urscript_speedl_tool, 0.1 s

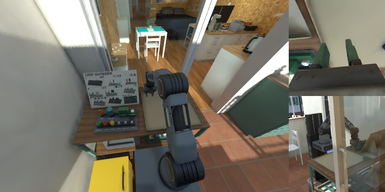R 43 593 574, 0 100 0, 98 1 18, 40. Base. Head -7 47. Camera 693, 0 73 68, 100 0 0

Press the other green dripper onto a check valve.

speedl(in_tool([0.229, -0.011, 0.030, 0.03, -0.02, -0.07]), a=5)
rq_move(148)
set_base([0.000, 0.000, 0.00])
set_head([0.00, 0.00])
